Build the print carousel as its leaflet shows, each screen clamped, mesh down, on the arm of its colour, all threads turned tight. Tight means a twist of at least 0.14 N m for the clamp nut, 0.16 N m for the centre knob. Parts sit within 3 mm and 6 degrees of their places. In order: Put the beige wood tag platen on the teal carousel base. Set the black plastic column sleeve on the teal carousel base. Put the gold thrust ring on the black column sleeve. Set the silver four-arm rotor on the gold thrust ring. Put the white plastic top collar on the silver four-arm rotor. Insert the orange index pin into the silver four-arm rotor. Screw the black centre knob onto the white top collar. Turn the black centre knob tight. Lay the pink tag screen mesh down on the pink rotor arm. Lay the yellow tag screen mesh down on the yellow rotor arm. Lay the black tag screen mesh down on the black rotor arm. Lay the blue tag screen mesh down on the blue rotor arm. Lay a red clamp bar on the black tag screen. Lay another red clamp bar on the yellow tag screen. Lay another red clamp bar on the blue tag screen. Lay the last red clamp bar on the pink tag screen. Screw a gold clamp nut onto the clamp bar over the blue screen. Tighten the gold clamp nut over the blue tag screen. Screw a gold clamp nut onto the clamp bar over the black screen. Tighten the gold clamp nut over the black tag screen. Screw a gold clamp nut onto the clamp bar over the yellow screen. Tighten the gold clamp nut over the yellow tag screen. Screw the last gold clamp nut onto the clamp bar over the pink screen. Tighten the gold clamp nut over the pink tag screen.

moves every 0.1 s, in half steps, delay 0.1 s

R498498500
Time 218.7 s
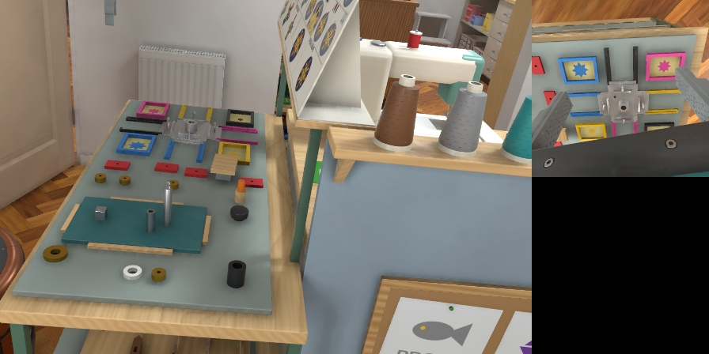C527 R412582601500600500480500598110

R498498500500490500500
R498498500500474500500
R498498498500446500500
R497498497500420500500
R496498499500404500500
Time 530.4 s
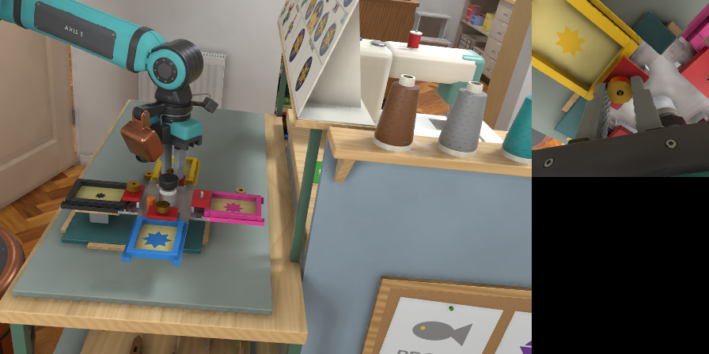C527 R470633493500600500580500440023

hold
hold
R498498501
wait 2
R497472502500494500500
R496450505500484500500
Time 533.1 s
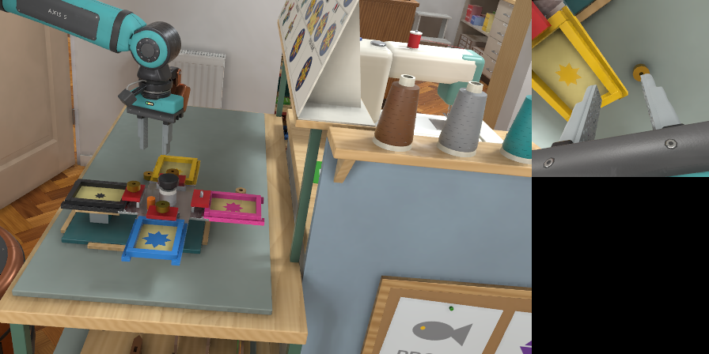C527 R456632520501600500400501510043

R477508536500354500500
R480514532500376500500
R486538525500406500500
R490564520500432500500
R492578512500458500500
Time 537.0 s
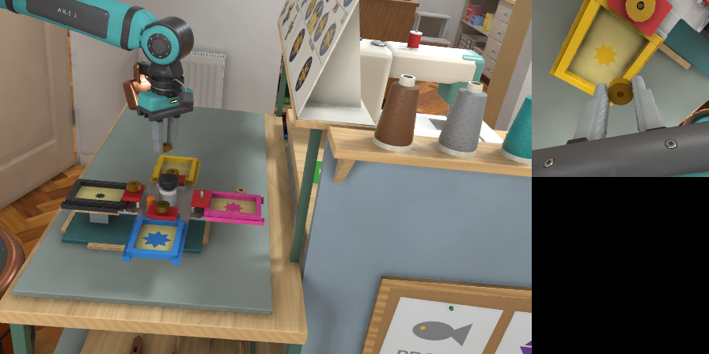C527 R467626506500600500435500424025

R594476369499488498500
R589496375499490498500
R577516388499490498500
R558534418
R535538446
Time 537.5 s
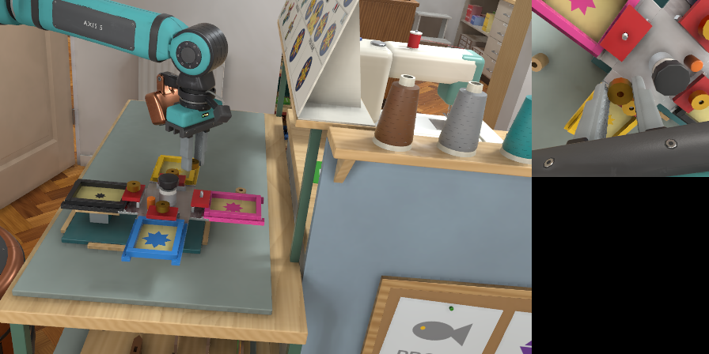C527 R484624482500600500441500419025

R517528475
R506516491
hold
hold
hold
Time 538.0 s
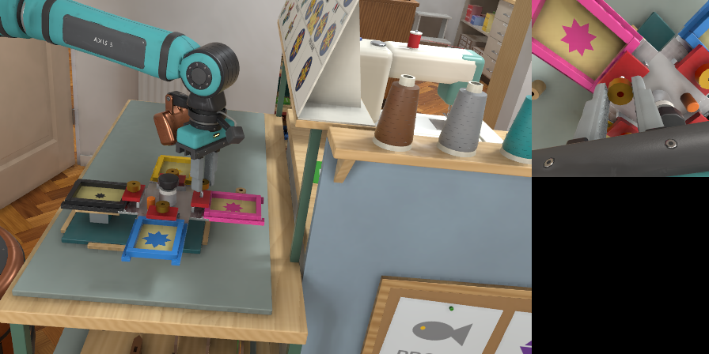C527 R487629477500600500442500419025

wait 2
R497498500
R497502500
R497504500
R497506500
R497508502
R497508502
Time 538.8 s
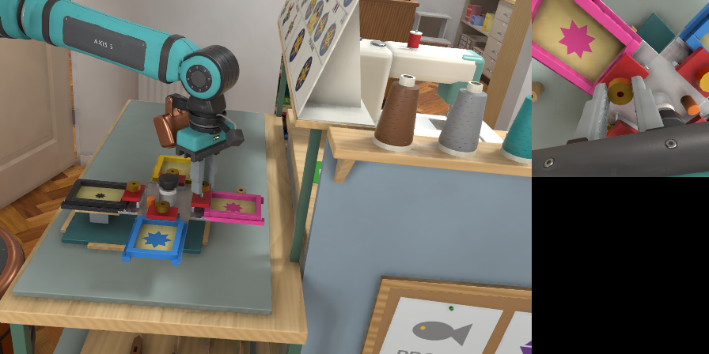C527 R487630477500600500442500419025

R497508502
R498508501
hold
hold
hold
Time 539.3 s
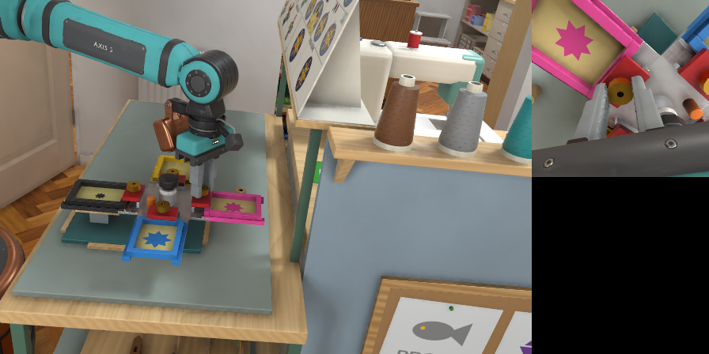C527 R487632477500600500442500419025

R498500501500544500500
R498500501500590500500
R498500501500630500500
R499500501500648500500
R499498502500656500500
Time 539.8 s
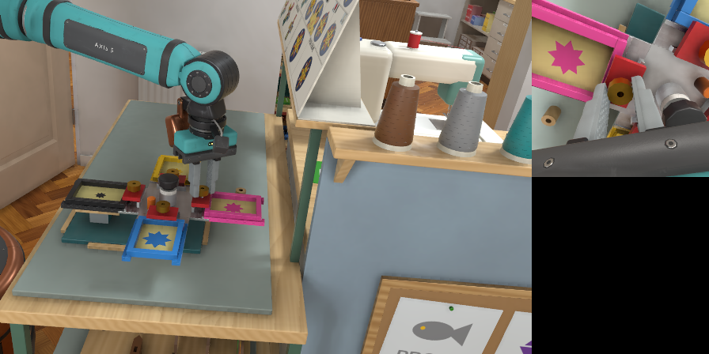C527 R487632477500600500409500459025

R497498501500658500500
R498498502500658498500
R498498502500658498500
R498498502500656498500
R499498503499656498500
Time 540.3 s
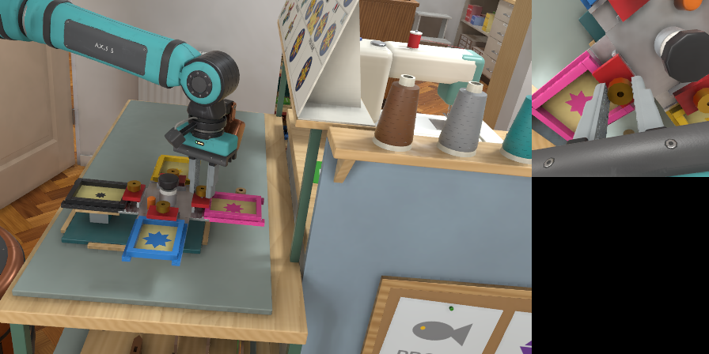C527 R487633477500600500418500557025

R498498501499656498500
R499498501499656499500
R499498502498656499500
R499498502498658499500
R500498502498658498500
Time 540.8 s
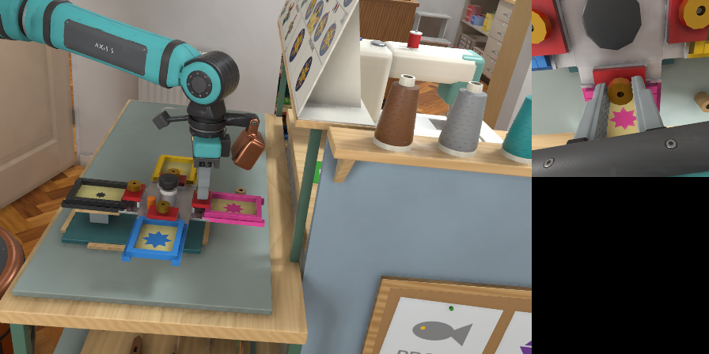C527 R487633477500600500505500600025

R500498500500658498500
R498498501499656498500
R498498501499656498500
R498498501500656500500
R499498502500656500500
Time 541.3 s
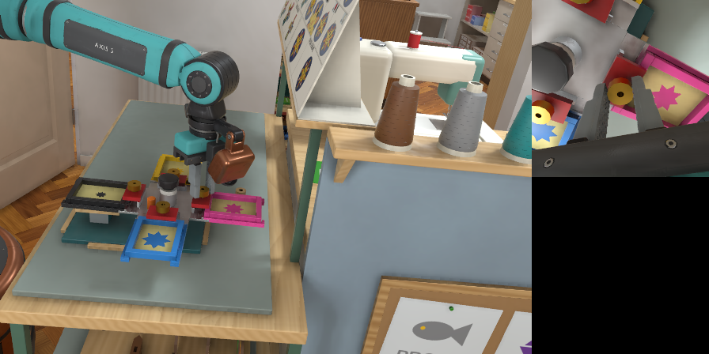C527 R487633477500600500588500548025

R499498502500656500500
R499500502500656500500
R500500502500658498500
R500500502500658498500
R498498501499658498500
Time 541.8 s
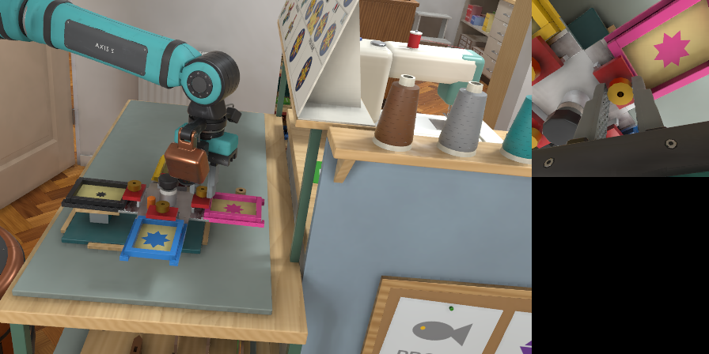C527 R487633477500600500587500450025

R498498501500656500500
R499498501500600500500
R499500502500512500500
R499500502500426500512
R499500502500374500500
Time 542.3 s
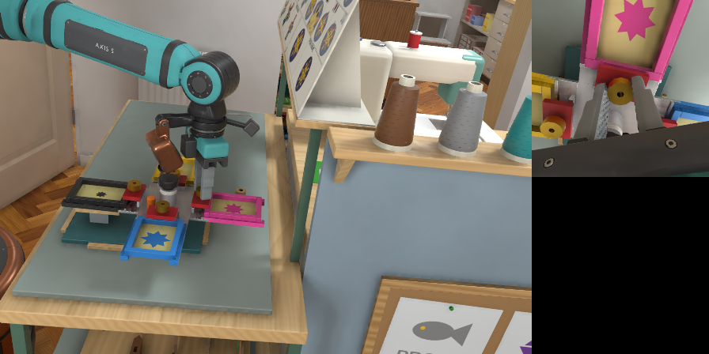C527 R487633477500600500552500415030

R497498501500352500500
R496496502500346500500
R497494502500344500500
R496496502500344500500
R499496502500344500500
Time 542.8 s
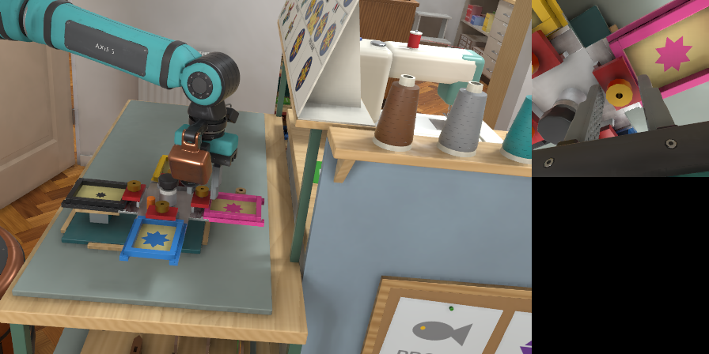C527 R487633477500600500600500496037

R498496500500344498500
R498496502500344498500
R497496501501344498500
R497496501500342500500
R499498501500342500500
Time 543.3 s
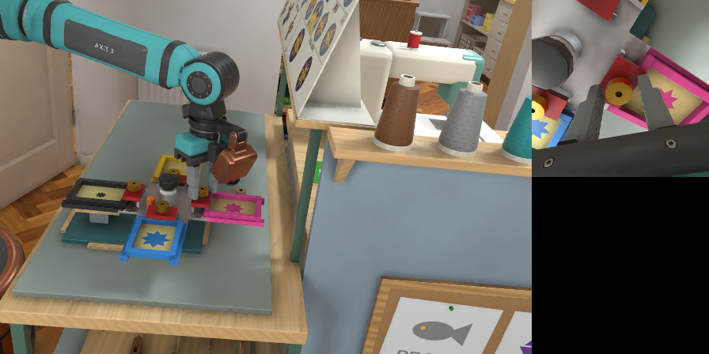C527 R487633477500600500556500583037

R498498501500342500500
R498498501500344500500
R496496501500344500500
R498496502500344500500
R498496501500344500500
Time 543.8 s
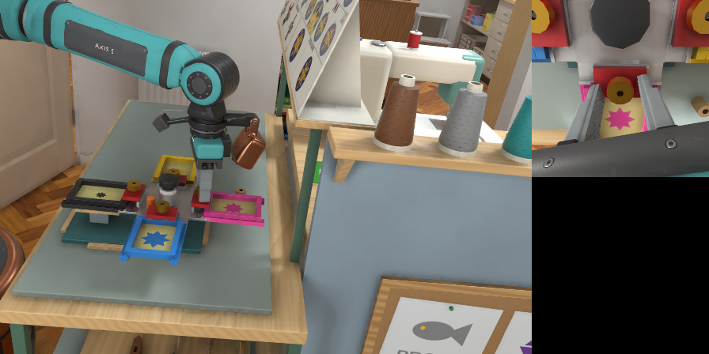C527 R487633477500600500458501591037

R497496501500344500500
R497496500500344500500
R499496501500344500500
R498498501501344502500
R499498503501344502500
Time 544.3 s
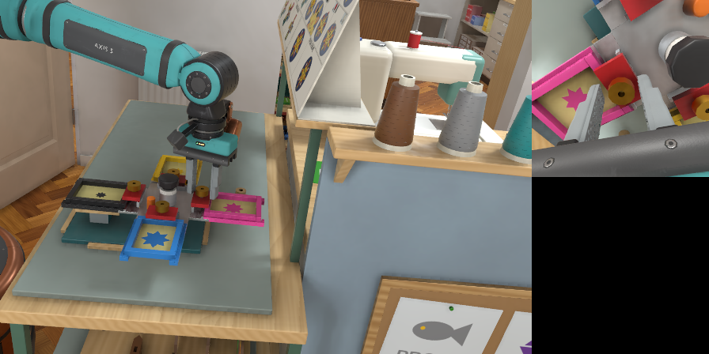C527 R487633477501600500401501512037

R498498502500342502500
R498496502500342500500
R498496501500356500500
R497496501500398500500
hold
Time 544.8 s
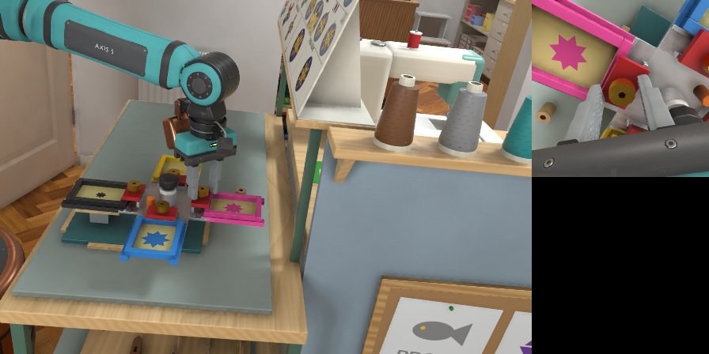C527 R487633477500600500434500425037

hold
hold
hold
hold
R498496501499544498463
R498496501499590498500
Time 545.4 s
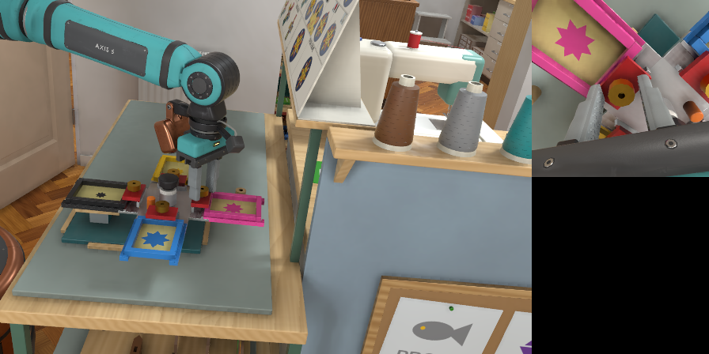C527 R487633477500600500441500419037

R497496502499630498500
R497496503500648500500
R498496503500654500500
R499498502500656500500
R500496502500658498500
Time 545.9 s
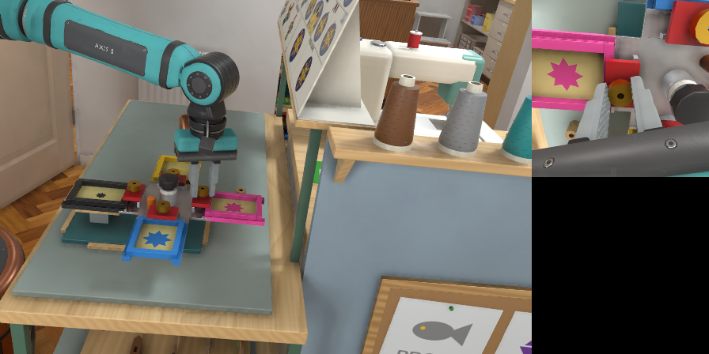C527 R487633477500600500401500488023

R500496502500658498500
R500496502500656498500
R501496502499656498500
R501496502499656498500
R501496501499656499500
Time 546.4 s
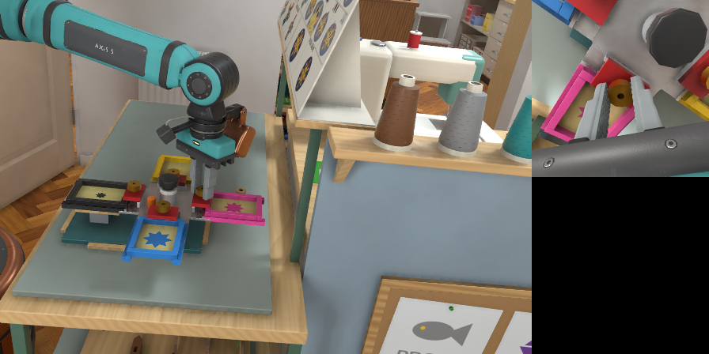C527 R487633477500600500438500579023

R502496501498658499500
R502496501499658497500
R502496500498658498500
R502496502498656498500
R502498501498656499500
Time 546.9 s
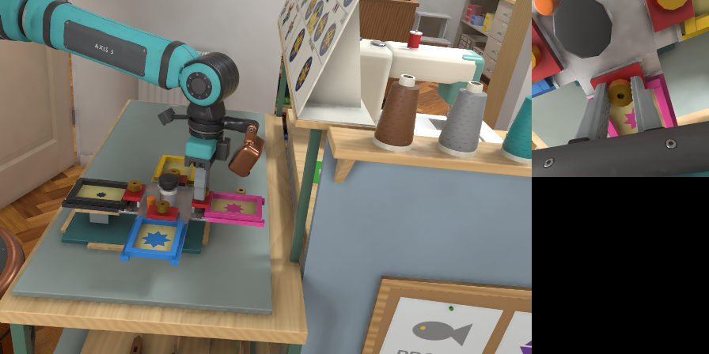C527 R487633477500600500535500594023

R501498502499656498500
R501498502499656498500
R502498501498656499500
R500498500498656499500
R500498500498658499500
